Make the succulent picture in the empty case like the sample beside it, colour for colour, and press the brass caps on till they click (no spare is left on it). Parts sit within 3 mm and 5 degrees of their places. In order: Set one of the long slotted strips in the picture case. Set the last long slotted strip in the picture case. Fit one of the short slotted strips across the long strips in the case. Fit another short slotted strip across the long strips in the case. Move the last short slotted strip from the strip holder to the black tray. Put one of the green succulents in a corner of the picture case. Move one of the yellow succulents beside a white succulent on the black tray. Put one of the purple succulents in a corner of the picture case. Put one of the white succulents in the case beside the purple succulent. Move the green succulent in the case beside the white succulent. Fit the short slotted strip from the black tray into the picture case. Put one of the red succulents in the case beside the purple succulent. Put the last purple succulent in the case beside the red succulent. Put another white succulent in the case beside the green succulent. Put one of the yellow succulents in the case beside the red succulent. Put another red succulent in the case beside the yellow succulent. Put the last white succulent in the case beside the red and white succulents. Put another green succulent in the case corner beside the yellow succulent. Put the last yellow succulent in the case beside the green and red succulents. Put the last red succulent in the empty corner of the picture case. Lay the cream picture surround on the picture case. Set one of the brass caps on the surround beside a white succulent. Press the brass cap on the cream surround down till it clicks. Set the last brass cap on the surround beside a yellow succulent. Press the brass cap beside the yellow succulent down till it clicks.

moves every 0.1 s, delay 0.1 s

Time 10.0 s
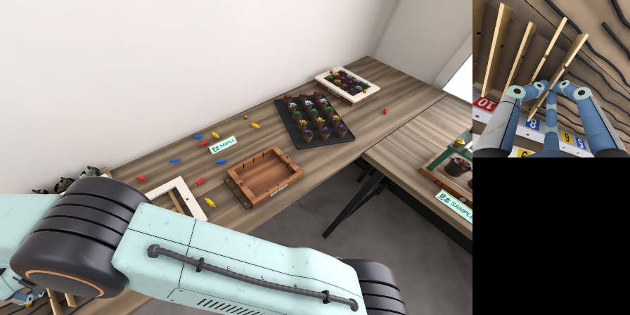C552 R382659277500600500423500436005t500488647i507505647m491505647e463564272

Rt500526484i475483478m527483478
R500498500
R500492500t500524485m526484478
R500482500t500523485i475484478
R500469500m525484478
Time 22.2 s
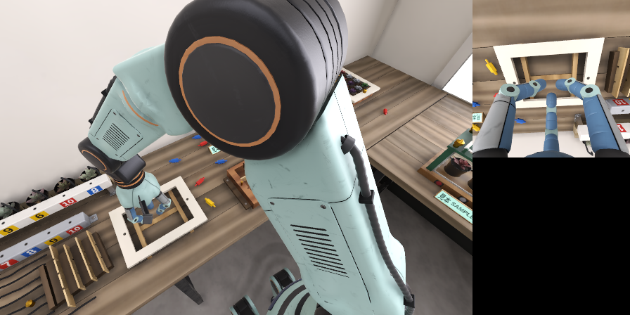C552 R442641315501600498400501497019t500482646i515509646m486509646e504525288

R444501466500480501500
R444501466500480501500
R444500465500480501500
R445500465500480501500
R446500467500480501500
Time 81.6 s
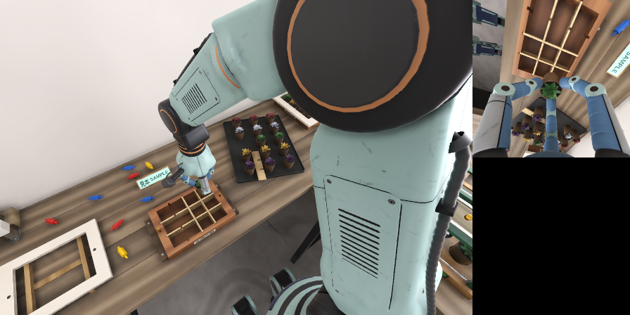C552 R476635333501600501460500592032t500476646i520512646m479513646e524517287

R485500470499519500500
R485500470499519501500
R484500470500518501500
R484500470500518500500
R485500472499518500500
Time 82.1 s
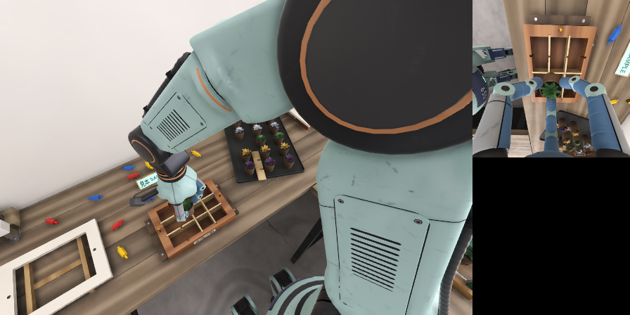C552 R467635317500600501494499600032t500476646i520512646m479513646e523515282

R488501476499519500500
R490508481500515500500
R492519484500508500500
R494523489
R497521495
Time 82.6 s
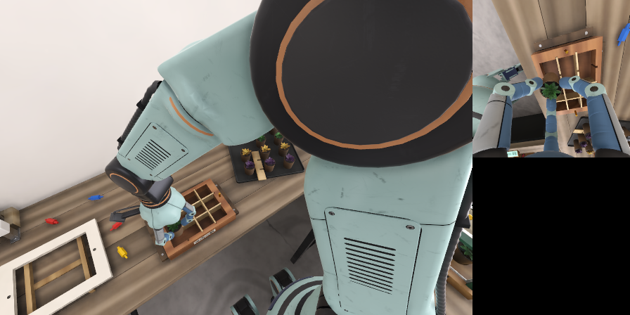C552 R461641305501600501519499598032t500476646i520512646m479513646e519516281

R500514499
R501506500
Rm509494496
hold
R500500500500501500500
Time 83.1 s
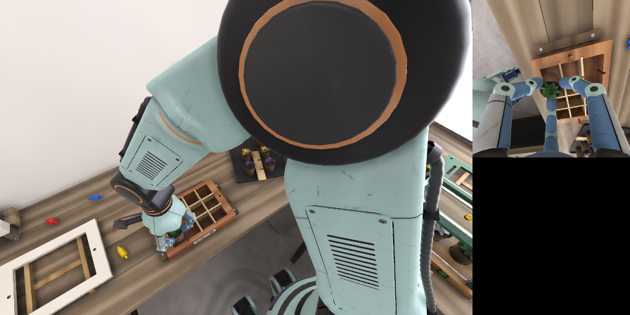C552 R461646305500600500518500598032t500476646i520512646m478513646e515518282

hold
hold
R499505500
R499510500
R499516501
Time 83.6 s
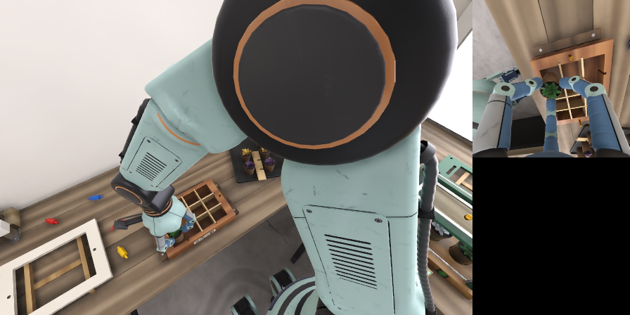C552 R461647305500600500519500598032t500476646i520512646m478512646e514518283

R499519501
R500517500
R500511500
R500506500
hold
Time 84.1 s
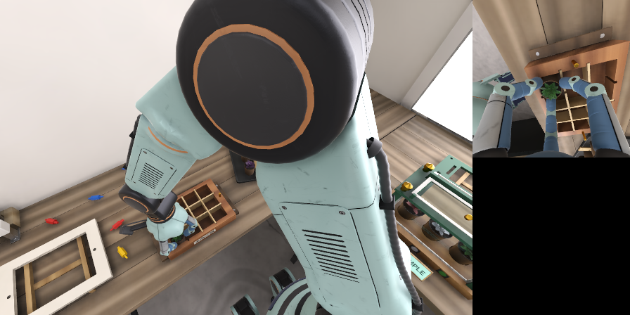C552 R460655305500600500519500598032t500476646i520512646m478512646e509522286

hold
R499501500
R498501499
hold
hold
hold
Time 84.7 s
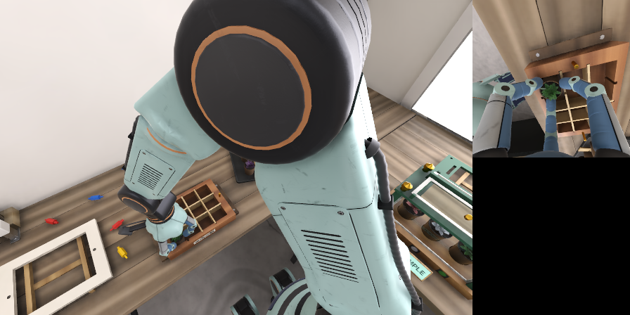C552 R460655305500600500519500598033t500476646i520512646m478512646e508522286

Rt500504499i495497498m505497498
R500502500t500501500i499500500m501500500
R500501500t500498500i502501500m498501500
Rt500496500i503501500m497501500
R500500500m498501500
R500498500i502501500
R500494500i503501500m501500500
R500490500m500501500
R500484500t500499500
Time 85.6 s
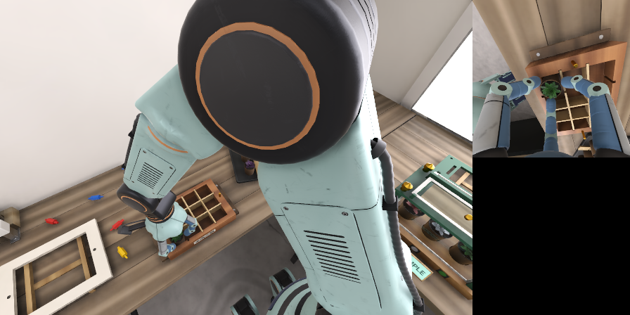C552 R460653305500600500519500598040t500472646i524514646m475514646e509521285

R501481502i501501500
R507481511t500499501
R515485523
R523492534
R528498541
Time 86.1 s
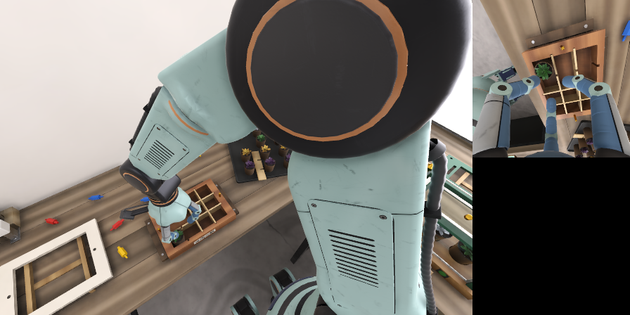C552 R464645312500600500519500598042t500471647i525515646m475515646e516518283

R530501545500500500500
R530501545
R529501544
R530501545
R530502545
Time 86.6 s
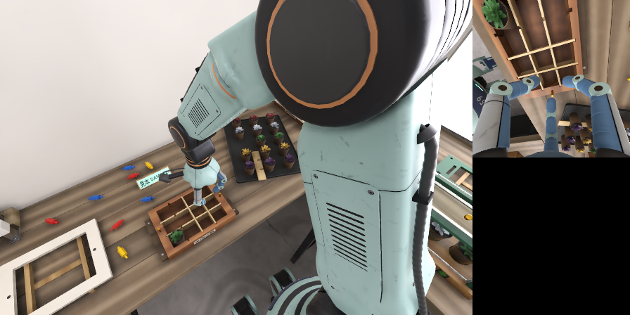C552 R481645335500600500519500598042t500471647i525515646m475515646e521518290

R530502546
R530501546
R529501544
R530501545501500500500
R529501545
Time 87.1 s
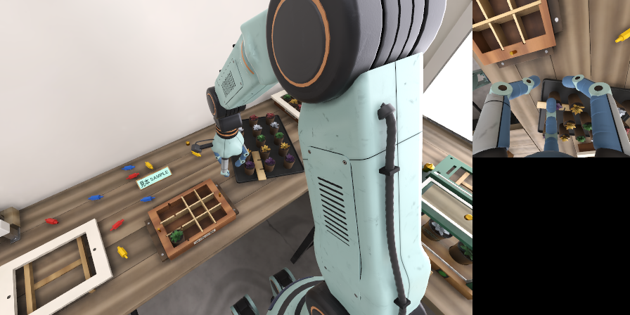C552 R497645360500600500519501598042t500471647i525515646m475515646e524523301

R528501542
R525502537
R517503527
R511504517
R505502507
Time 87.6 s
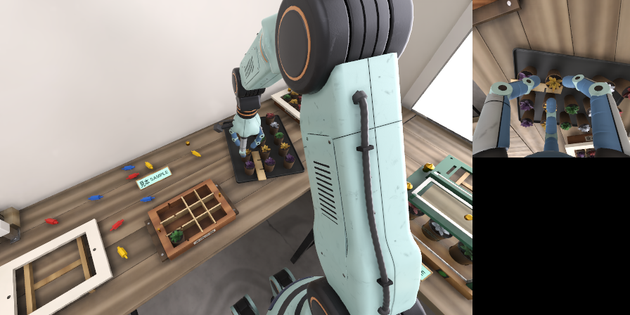C552 R510647379500600500519500598042t500471647i525515646m475515646e528529312

hold
R499500500
hold
hold
hold
R500505500t500498500i502501501m498501501
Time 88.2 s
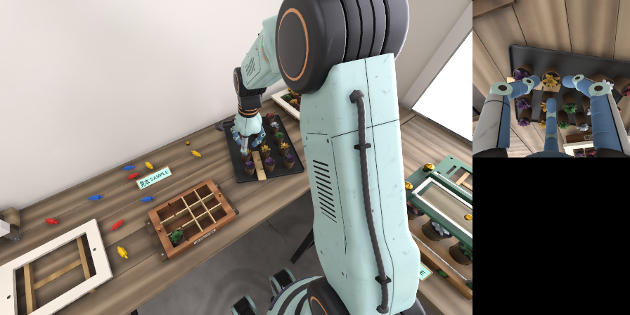C552 R511647380500600500519500598042t500471647i525515646m475515646e528530313

R501510500
R501515500m498501500
R500518501i501500500
R500515501
R500511500
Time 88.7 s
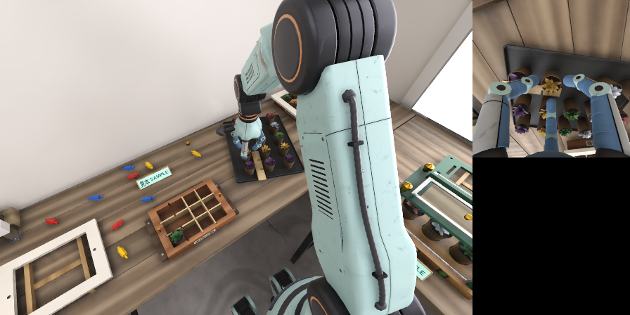C552 R511653380500600500519500598046t500469647i527516647m473516647e527532316

R500506500
hold
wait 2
Rt500506500i495497500m504498501
Rm504498501
Rt500506500i495497500m504497500
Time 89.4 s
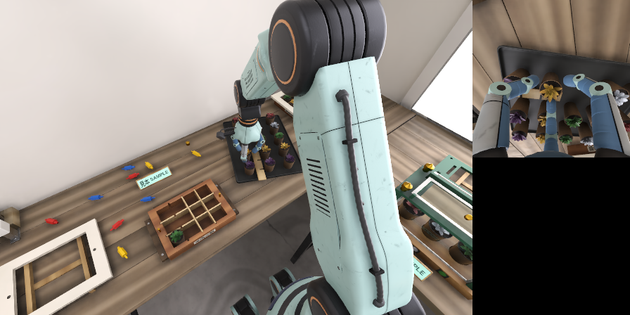C552 R511656380500600500519500598045t500470647i526515647m473516647e527534318

Rt500506500i495497500m505497500
Rt500506500i495497500m505497500
Rt500502499i498498499m502499499
Rt500505498i494496497m506496497
Rt500508496i489494495m510494495
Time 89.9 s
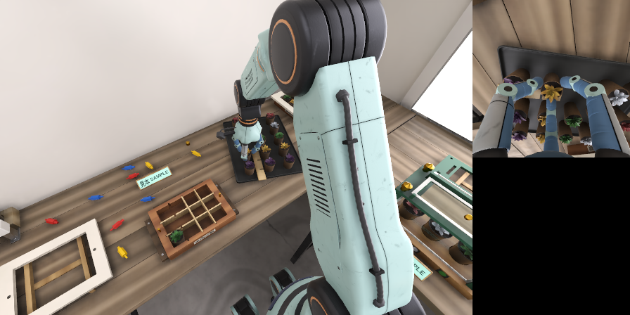C552 R511656380500600500519500598034t500476647i522513647m477513647e527534318

Rt500510495i488493494m512493494
Rt500510496
R500496500m511493495
R500489500
R500478500
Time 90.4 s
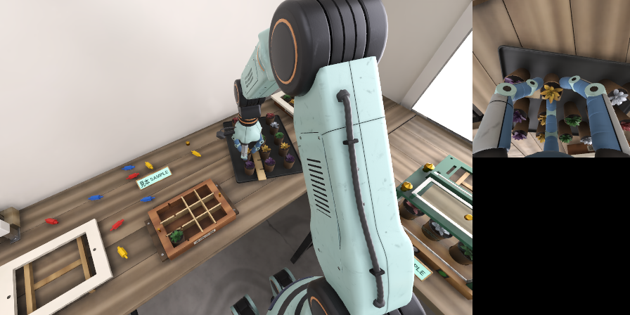C552 R511655380500600500519500598032t500477647i520512646m478513646e527533317

R500466500
R497460493
R490462482
R482472470
R476486460
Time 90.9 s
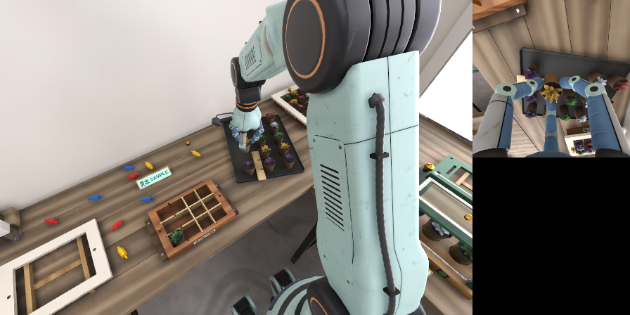C552 R508637375500600501519499598032t500477647i520512646m478512646e529525307

R473497454
R473501453
R473500454
R473500453
R473500453
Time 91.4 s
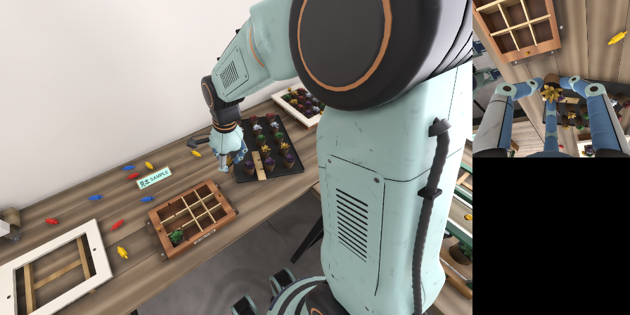C552 R493635351500600501519499598032t500477647i520512646m478512646e527518292

R472500453
R473500454
R473500455
R473501455
R473502455
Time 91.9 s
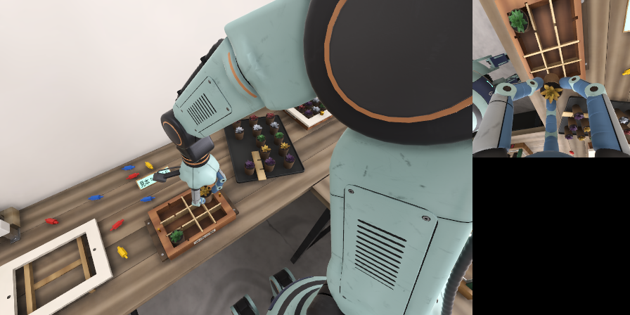C552 R478635325500600501519499598032t500477647i520512646m478512646e527514282

R478510461
R485521476
R492527488
R497525496499500500500
R500523499
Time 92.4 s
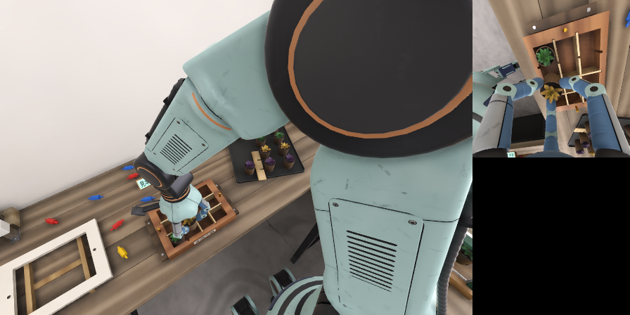C552 R469644311500600501519499598032t500477647i520512646m478512646e522516282

R500522500
R500520500
R500516500
R500510500
hold
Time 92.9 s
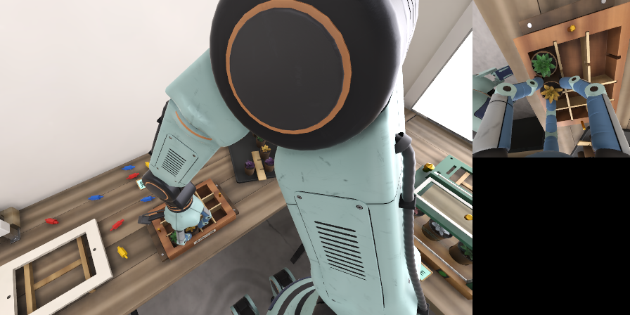C552 R469655310500600500519500598032t500477647i520512646m478512646e514520287

hold
hold
R499501501
R498500502
hold
hold
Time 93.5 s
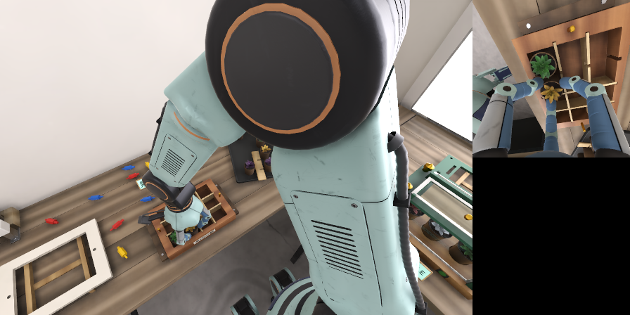C552 R469655311500600500519500598032t500477647i520512646m478513646e513520287

hold
R500493500
R500484500
R500472501
R502466504
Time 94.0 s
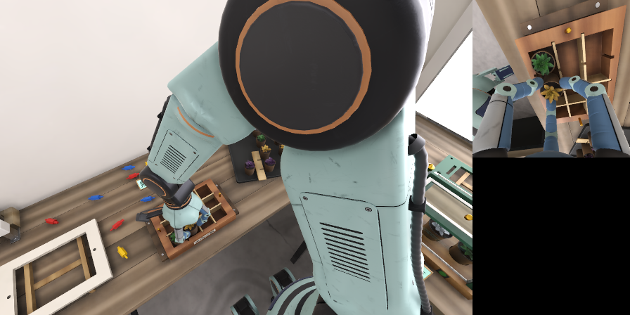C552 R469650311500600500519500598032t500477647i520512646m478512646e515519286

R508471519
R515482536
R519493546
R520498550
R520500550
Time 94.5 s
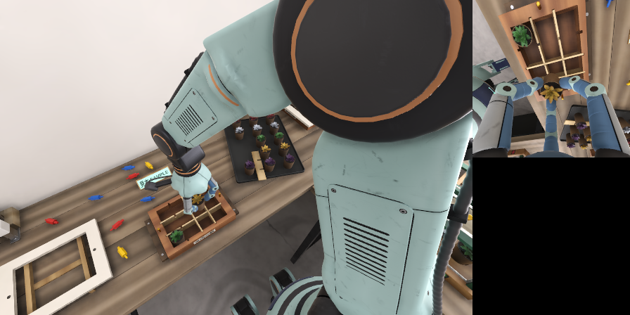C552 R476639327500600500519500598032t500477647i520512646m478512646e523516284

R520500550
R520500549
R520500549
R520501549
R520501549501500500500
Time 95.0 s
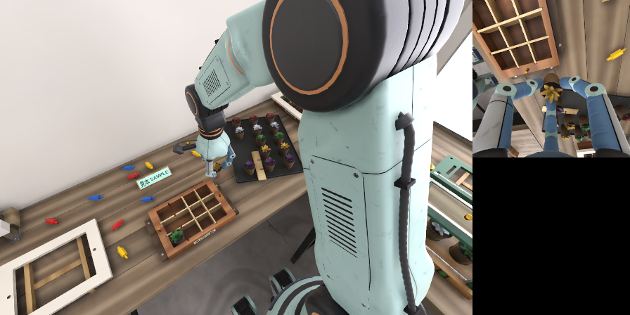C552 R487639354500600499519501598032t500477647i520512646m478512646e523520295

R520500550
R520499550
R520500549
R520502548
R518508545
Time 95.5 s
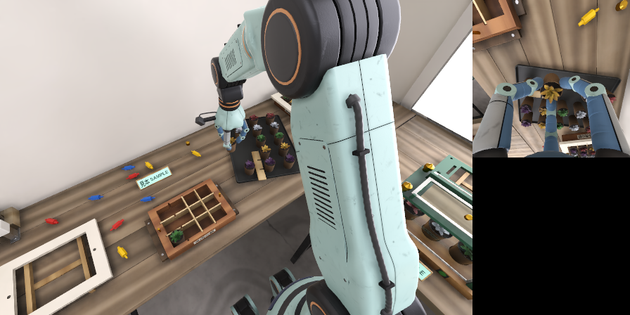C552 R498640381500600499519501598032t500477647i520512646m478512646e524529310

R515516538
R509524523
R503528508
R501526501i490493496
R500519500
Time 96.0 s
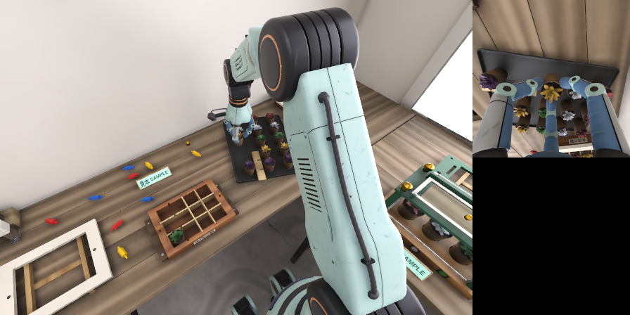C552 R504651394500600500519500598032t500477647i520512646m478512646e524540323

R500514499
R500509499
hold
hold
R500500500
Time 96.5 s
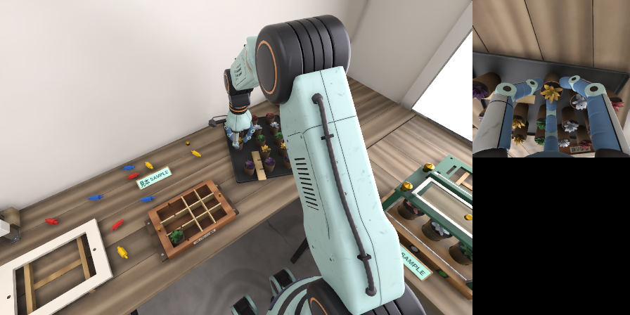C552 R504656394500600500519500598032t500477647i521512647m479513646e524542325

hold
Rt500507497i492495496m508494497
Rt500502499i497498499m503498499
R500501500t500499500i501501500m499501500
Rt500497500i503502500m497502500
R500499500t500495500i504502500m496502500
Rt500494500i505503500m495503500
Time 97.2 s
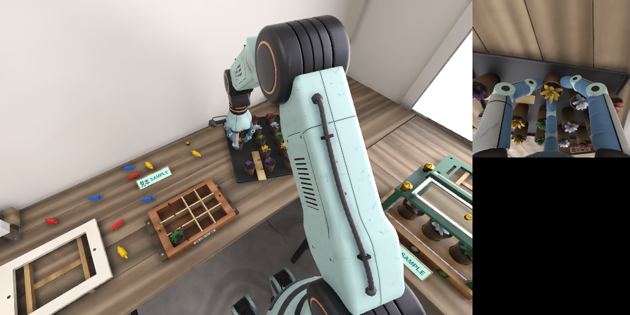C552 R504656394500600500519500598037t500474647i523513647m476514647e523543325

R500498500t500496500i503502500m498501500
R500493500
R500488500
R500482500
R500478498
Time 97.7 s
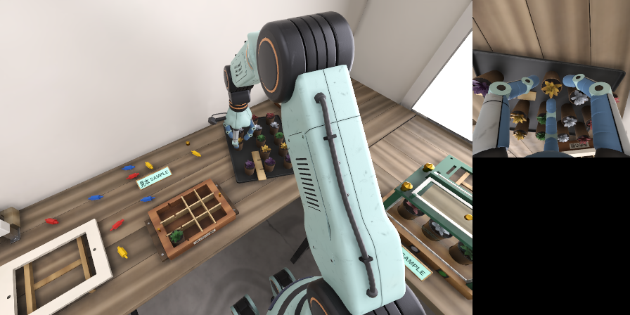C552 R504653394500600500519500598045t500469647i526515647m473516647e524541324

R505480487500498500500
R511485474500497500500
R516493463500496500500
R518500456499495500500
R517503457499495500500
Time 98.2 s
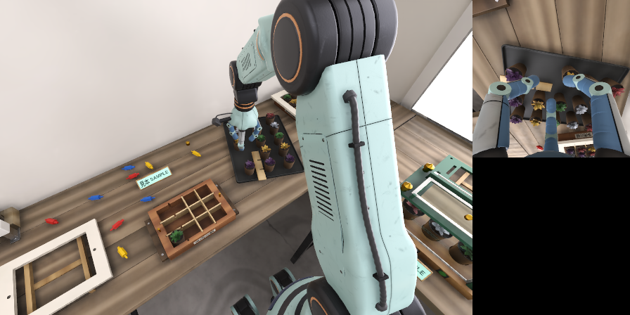C552 R509645382500600501514499599045t500469647i526515647m473516647e527531315

R515503462499495500500
R511504473
R507505483
R503503493
R501501499
